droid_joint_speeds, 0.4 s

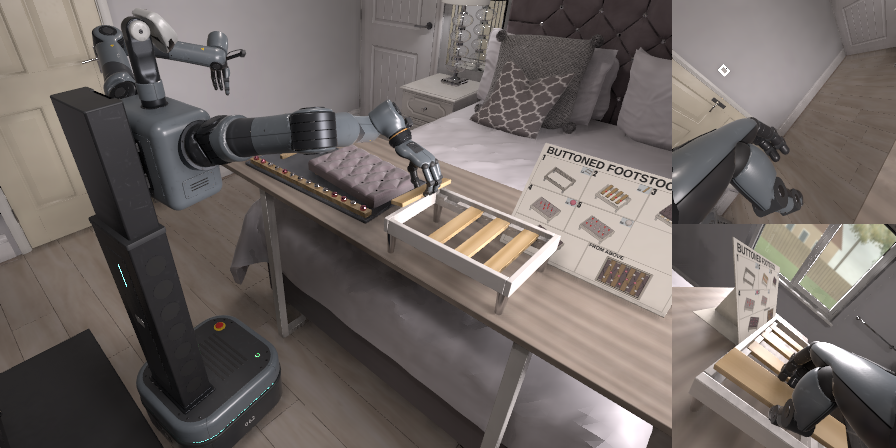R joints 104 105 -119 113 61 -92 123, 475 -579 165, 0 -15 -99, -9 -98 15, 34, tips 17 23 123, 26 73 125, 6 73 124, -15 73 121. L joints 123 91 -123 115 74 -83 106, 569 408 234, 1 1 -100, -47 -89 -1, 52, tips 17 -13 124, 27 -81 125, 6 -81 124, -16 -81 121. Torso joints 623. Base. Camera -493 -1081 767, 63 54 -56, 64 -77 -2

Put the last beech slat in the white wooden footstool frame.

[-0.13, 0.08, -0.03, -0.14, -0.10, 0.22, -0.09, 0.80, 0.000, 0.000, 0.000, 0.000, 0.000, 0.000, 0.000, 0.000, 0.000, 0.000, 0.000, 0.000, 0.00, 0.00, 0.00, 0.00, 0.00, 0.00, 0.00, 0.46, 0.000, 0.000, 0.000, 0.000, 0.000, 0.000, 0.000, 0.000, 0.000, 0.000, 0.000, 0.000, 0.000, 0.000, 0.000, 0.000]
